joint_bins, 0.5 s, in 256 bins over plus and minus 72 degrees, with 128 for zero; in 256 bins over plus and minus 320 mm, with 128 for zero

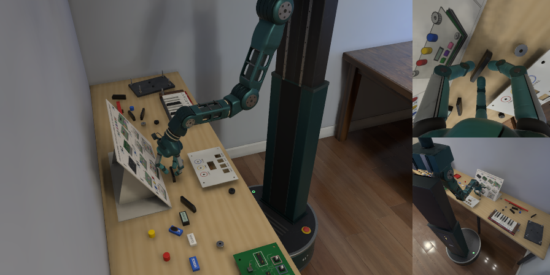R joints 8 15 82 -12 -58 -162, 527 -83 35, 0 0 -100, -92 39 0, 31, tips 0 -23 153, 20 12 153, -21 12 153. Torso joints 756. Base. Camera 1091 861 954, -50 -64 -58, -77 64 -3

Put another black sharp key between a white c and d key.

128 128 126 128 130 128 41 128 130 128 126 127 128 130 127 128 128 128 128 128
